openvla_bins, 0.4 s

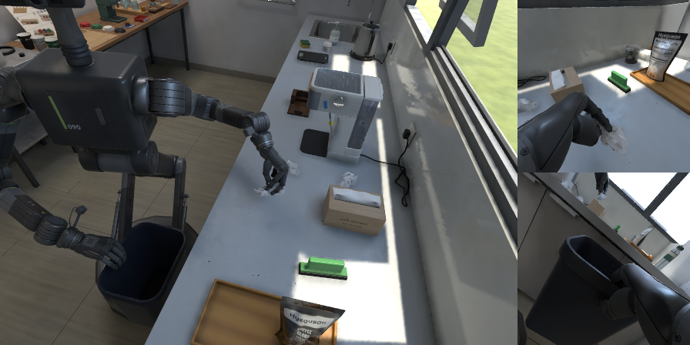R -466 289 966, 36 72 59, 92 -18 -34, 0, tips 15 38 124, 21 54 125, 4 53 125, -12 54 120, -27 61 108. L 36 56 934, -24 96 18, -92 -28 29, 0, tips 0 -48 119, 20 -37 120, 8 -56 129, -10 -42 57, -22 -41 51. Base. Camera 1583, 7 -73 -68

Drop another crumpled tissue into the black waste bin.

128 128 128 128 128 128 0 128 128 128 128 128 128 128 128 128 128 128 128 128 128 128 121 131 124 129 132 134 0 128 128 128 127 128 127 128 128 128 128 127 127 128 128 128 128 128 128
